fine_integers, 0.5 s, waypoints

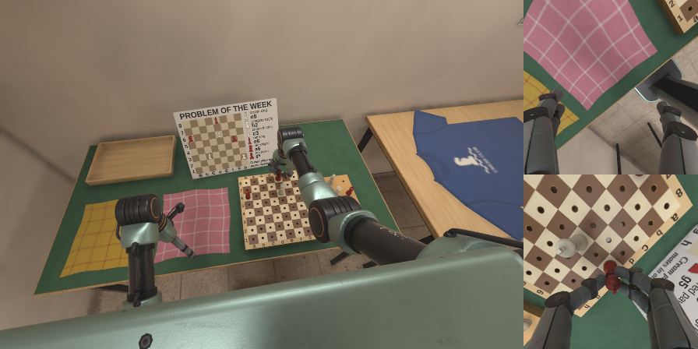R 595 -159 82, 8 5 -100, 70 71 9, 10, tips 0 -14 144, 12 14 145, -12 13 146. L 346 232 158, 0 0 -100, -72 -70 0, 126, tips 0 75 145, 12 -74 147, -12 -74 147. Base. Head -9 57. Camera 123 -10 829, 53 -8 -84, -15 -99 0
59528,-15870,8158,11800,28545,1237,1039,0,-1404,14397,1152,1358,14538,-1151,1332,14555,34557,23214,15784,28939,-12219,-45,12610,0,7514,14545,1151,-7408,14653,-1151,-7408,14653,0,0,0,-1487,9987

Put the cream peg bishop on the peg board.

59084,-18837,13158,11796,28548,1237,3505,0,-2666,14585,1151,2561,14698,-1152,2531,14723,34545,23131,15871,28988,-12237,13,12610,0,7515,14544,1151,-7410,14652,-1152,-7410,14652,60,-10,4,-1492,9989
